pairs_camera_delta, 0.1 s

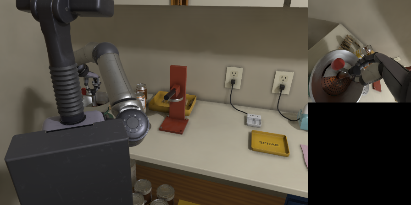R -305 -63 1240, 2 90 44, 62 -36 70, 24, tips 13 20 104, 20 57 105, 5 57 105, -8 34 52. Base. Camera 671, -2 -90 -44

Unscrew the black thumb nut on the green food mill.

position x=+0 y=-1 z=-1 rotation rx=-0.6 ry=-33.6 rz=-16.6 grip=-15 thumb thumb_x=+1 thumb_y=+21 thumb_z=-7 index index_x=-1 index_y=-10 index_z=-3 middle middle_x=+0 middle_y=-8 middle_z=-2 ring ring_x=+0 ring_y=+0 ring_z=-1 | base forward=+0 left=+0 turn_left=+0.0
